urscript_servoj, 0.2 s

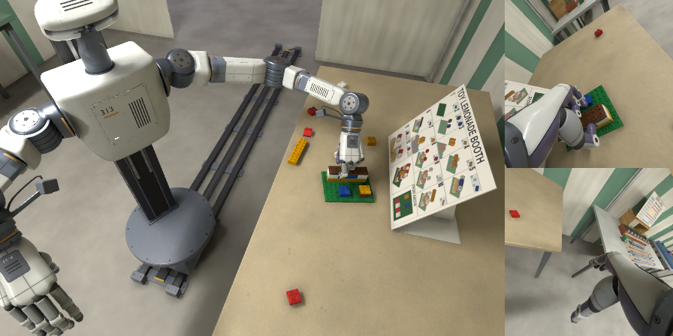R joints 76 59 -41 109 -112 100 -142, 539 -315 273, 0 0 -100, 100 0 0, 96, tips 15 -12 123, 21 106 124, 4 106 125, -13 107 122, -28 104 102. L joints 57 65 -49 68 102 -71 -45, 589 470 54, -5 -5 -100, -76 65 1, 22, tips 15 -20 107, 17 -71 108, 6 -44 65, -10 -42 57, -22 -41 52. Torso joints 582. Base. Camera 922 -151 838, -52 40 -76, 64 77 -3
servoj([1.3244, 1.0245, -0.7077, 1.9096, -1.9521, 1.7479, -2.4834]) # right
rq_move(0) # right
set_thumb([0.015, -0.012, 0.123]) # right
set_index([0.021, 0.106, 0.124]) # right
set_middle([0.004, 0.106, 0.125]) # right
set_ring([-0.013, 0.107, 0.122]) # right
set_little([-0.028, 0.104, 0.102]) # right
servoj([1.0012, 1.1293, -0.8578, 1.1794, 1.7834, -1.2349, -0.7927]) # left
rq_move(196) # left
set_thumb([0.015, -0.020, 0.107]) # left
set_index([0.017, -0.071, 0.108]) # left
set_middle([0.006, -0.044, 0.065]) # left
set_ring([-0.010, -0.042, 0.057]) # left
set_little([-0.022, -0.041, 0.052]) # left
set_torso([0.582])
set_base([0.000, 0.000, 0.0000])

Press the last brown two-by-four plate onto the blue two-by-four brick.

servoj([0.9951, 1.1512, -0.8539, 1.2288, 1.7576, -1.2043, -0.8162]) # left
set_thumb([0.016, -0.021, 0.107]) # left
set_index([0.016, -0.072, 0.108]) # left
set_middle([0.006, -0.043, 0.072]) # left
set_ring([-0.010, -0.041, 0.063]) # left
set_little([-0.021, -0.039, 0.055]) # left
set_base([0.000, 0.000, 0.0001])
